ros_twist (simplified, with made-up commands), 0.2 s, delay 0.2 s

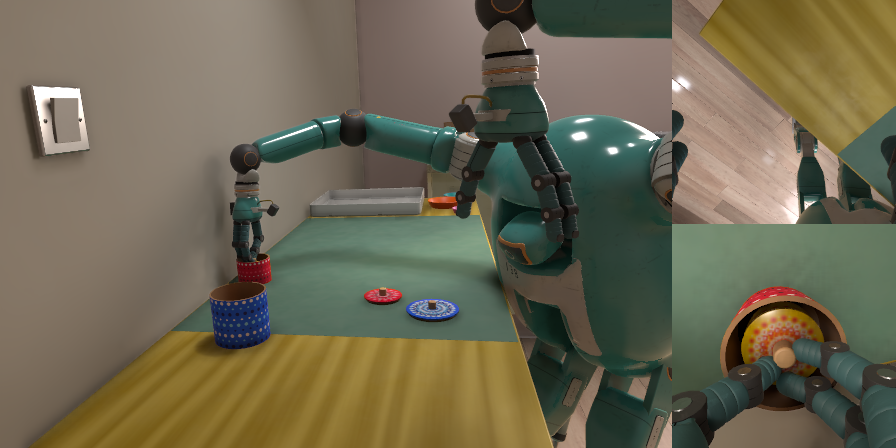R 543 -493 938, 7 5 -100, 76 64 9, 1, tips 0 -11 145, 12 13 147, -12 2 144. L 452 229 1136, 0 0 -100, 0 -100 0, 126, tips 0 75 145, 12 -74 147, -12 -74 147. Base. Camera 895 648 1268, -45 -87 -22, -88 47 -6

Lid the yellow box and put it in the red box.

right_twist: {linear: {x: 0.000, y: -0.001, z: -0.020}, angular: {x: 0.00, y: 0.00, z: 0.00}}
right_gripper: {position: 0.000}
right_thumb: {thumb_x: 0.000, thumb_y: 0.000, thumb_z: 0.000}
right_index: {index_x: 0.000, index_y: 0.000, index_z: 0.000}
right_middle: {middle_x: 0.000, middle_y: 0.000, middle_z: 0.000}
left_twist: {linear: {x: 0.000, y: 0.000, z: 0.000}, angular: {x: 0.00, y: 0.00, z: 0.00}}
left_gripper: {position: 0.126}
left_thumb: {thumb_x: 0.000, thumb_y: 0.000, thumb_z: 0.000}
left_index: {index_x: 0.000, index_y: 0.000, index_z: 0.000}
left_middle: {middle_x: 0.000, middle_y: 0.000, middle_z: 0.000}
cmd_vel: {linear: {x: 0.000, y: 0.000}, angular: {z: 0.00}}
